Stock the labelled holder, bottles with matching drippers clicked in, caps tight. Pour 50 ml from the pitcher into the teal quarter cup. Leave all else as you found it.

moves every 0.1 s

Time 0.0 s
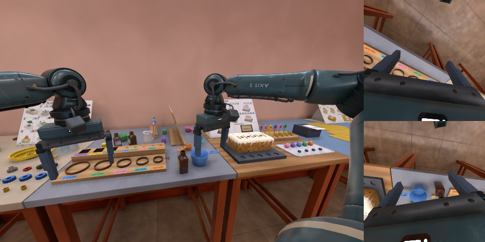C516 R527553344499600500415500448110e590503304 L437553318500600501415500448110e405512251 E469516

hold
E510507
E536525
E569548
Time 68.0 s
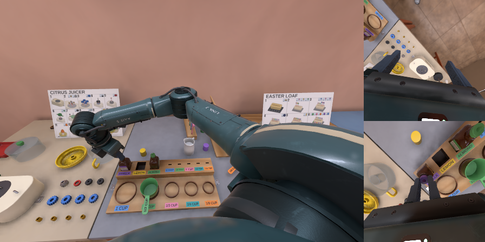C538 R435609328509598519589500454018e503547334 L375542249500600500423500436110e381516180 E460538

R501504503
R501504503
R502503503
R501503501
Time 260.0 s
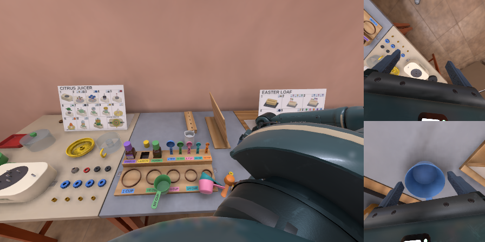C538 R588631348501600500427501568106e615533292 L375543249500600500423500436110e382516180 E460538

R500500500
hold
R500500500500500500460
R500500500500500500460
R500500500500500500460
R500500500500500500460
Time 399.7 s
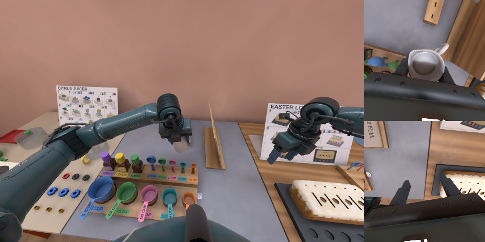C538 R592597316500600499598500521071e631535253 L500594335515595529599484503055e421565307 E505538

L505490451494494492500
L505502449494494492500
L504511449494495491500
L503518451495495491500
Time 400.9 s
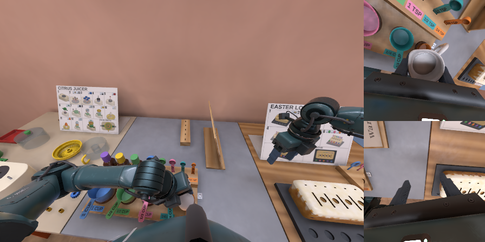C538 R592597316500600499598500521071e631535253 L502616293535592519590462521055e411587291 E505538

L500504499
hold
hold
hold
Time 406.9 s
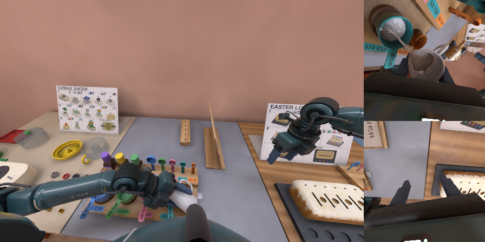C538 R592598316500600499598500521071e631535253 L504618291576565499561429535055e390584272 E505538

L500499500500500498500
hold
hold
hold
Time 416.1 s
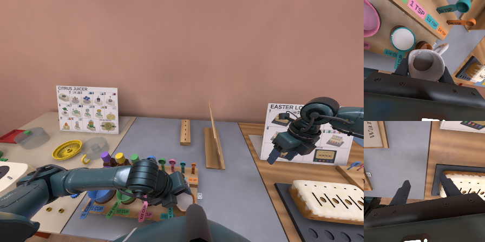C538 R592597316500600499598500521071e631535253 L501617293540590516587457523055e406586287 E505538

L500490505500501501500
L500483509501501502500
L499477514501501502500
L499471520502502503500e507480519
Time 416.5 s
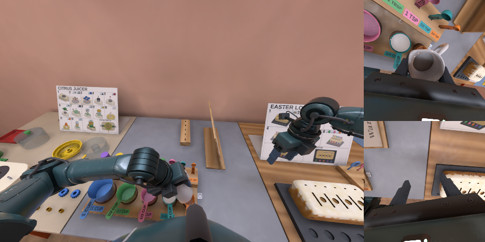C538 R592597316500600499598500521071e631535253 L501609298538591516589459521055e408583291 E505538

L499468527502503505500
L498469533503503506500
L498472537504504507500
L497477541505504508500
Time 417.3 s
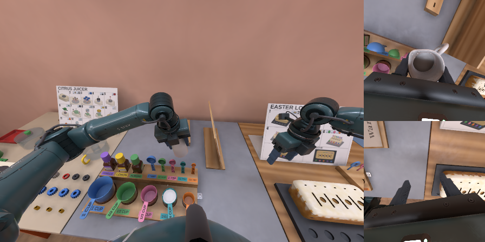C538 R592598316500600499598500521071e631535253 L499593332519595524598479506055e417565306 E505538

L497515544506505508500
L497527536507505508500
L498536528507505508500
L498543518507504507500
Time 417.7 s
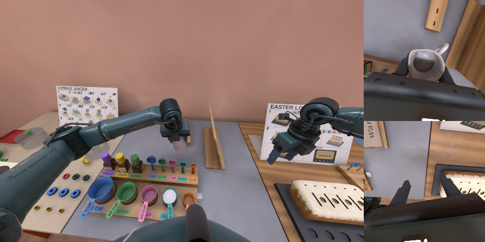C538 R592598316500600499598500521071e631535253 L498605347510595531600491497055e421566307 E505538

L498546510506504506500
L499544505505503505500
L500539502504503504500
L500533500503502502500
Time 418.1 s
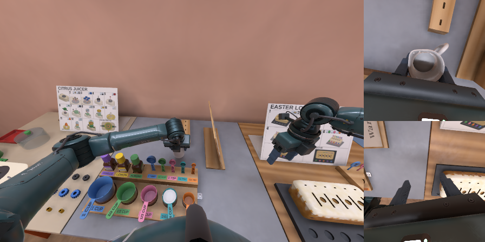C538 R592598316500600499598500521071e631535253 L498623349504593537600498492055e423572305 E505538

L499526499502501501500
L499518499501501501500
L500512500
hold
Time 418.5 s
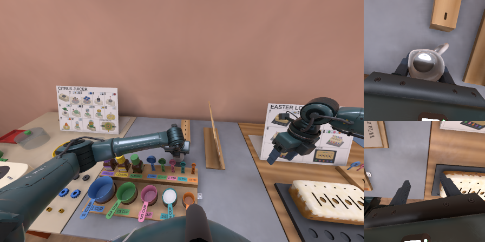C538 R592598316500600499598500521071e631535253 L497630349504592538600500491055e424576304 E505538

L500501499
hold
hold
L500500500
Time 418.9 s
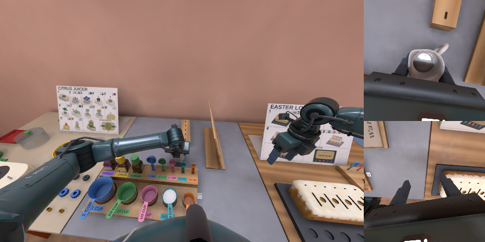C538 R592598316500600499598500521071e631535253 L497630349504592538600499491055e424576303 E505538

L500502500
L499504500501499501500
L499504500
L500503500500500500500
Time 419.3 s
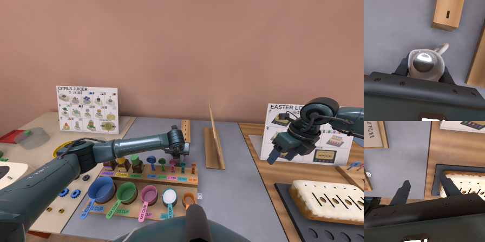C538 R592598316500600499598500521071e631535253 L497632349503592539600500492055e424576303 E505538

L500503500
L500503500
L500499500
hold
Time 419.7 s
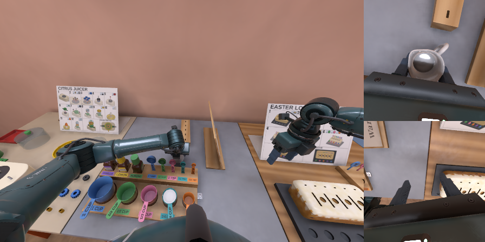C538 R592598316500600499598500521071e631535253 L497632349503592539600500492055e424577303 E505538

hold
hold
hold
hold
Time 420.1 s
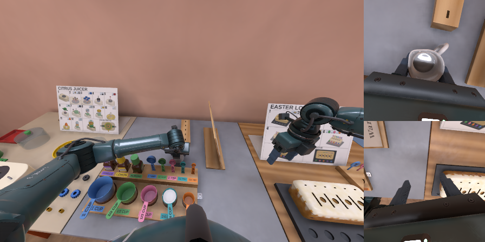C538 R592598316500600499598500521071e631535253 L497632350503592539600500492055e424577303 E505538

L500500500500500500521
hold
hold
hold
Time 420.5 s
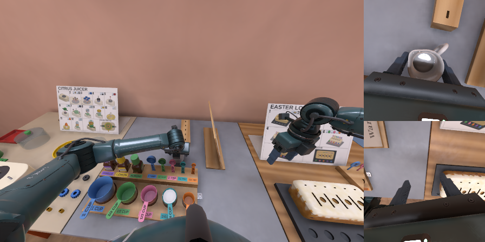C538 R592598316500600499598500521071e631535253 L497632350503592539600500492076e424577303 E505538

hold
hold
L500499499
L500492498
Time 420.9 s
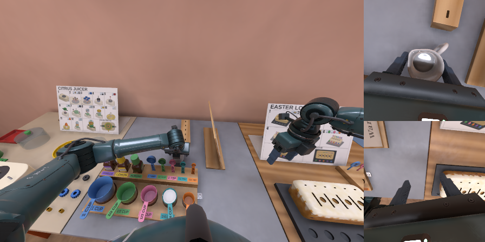C538 R592598316500600499598500521071e631535253 L497632349503592539600500492076e424577303 E505538

L500482497
L500468494
L499455491
L496445489498500500500
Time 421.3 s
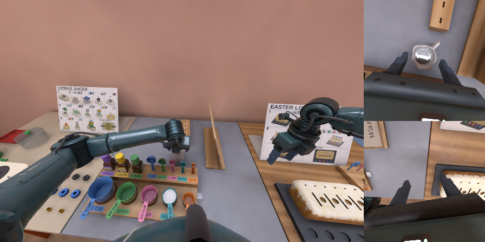C538 R592598316500600499598500521071e631535253 L497616346503592539600500492076e422572305 E505538

L491441487494500501500
L480443486489500501500
L468448485484500502500e481471502
L458454485481500502500e472459499
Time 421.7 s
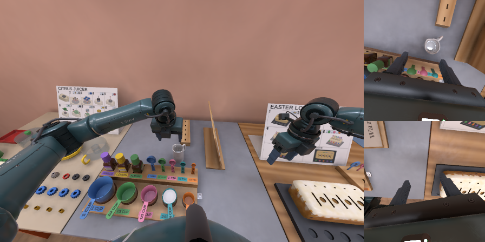C538 R592598316500600499598500521071e631535253 L487593340502597522600500491076e417561307 E505538

L453459485481500502500e465450494
L455467488484499501500e466455489
L462475491488499500500e472466487
L472483494492500500500
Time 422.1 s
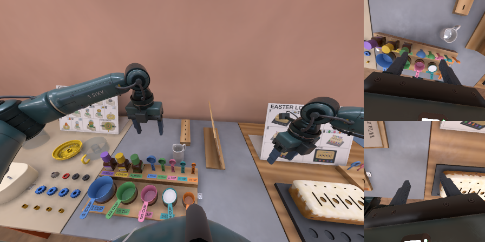C538 R592597316500600499598500521071e631535253 L469580335501600503600500492076e403542303 E505538

L481489496496500501500
L490495498
hold
hold
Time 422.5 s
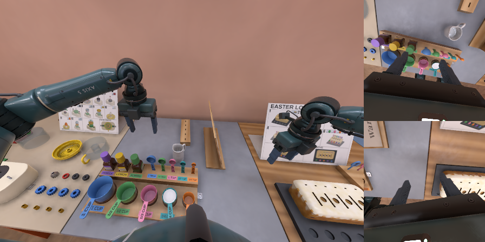C538 R592597316500600499598500521071e631535253 L466578334500600501600500492076e400541301 E505538

hold
hold
hold
hold
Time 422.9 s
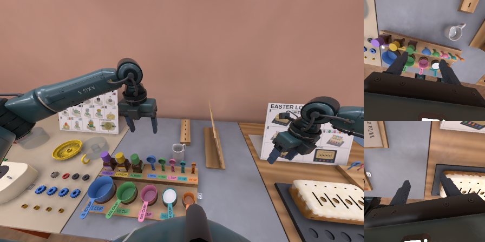C538 R592597316500600499598500521071e631535253 L466578334500600500600500492076e400541301 E505538

hold
hold
hold
hold
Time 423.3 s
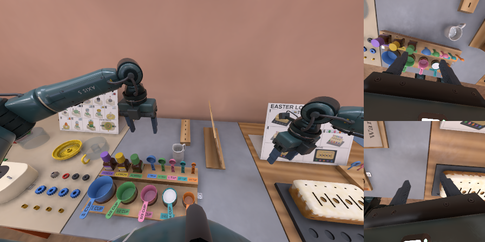C538 R592597316500600499598500521071e631535253 L466578334500600500600500492076e400541301 E505538

hold
hold
hold
hold
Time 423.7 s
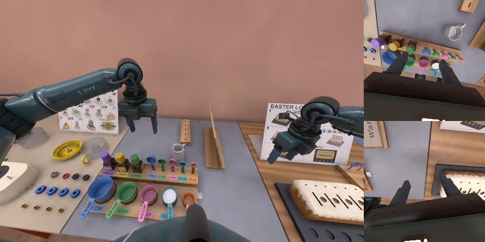C538 R592597316500600499598500521071e631535253 L466578334500600500600500492076e400541301 E505538

done
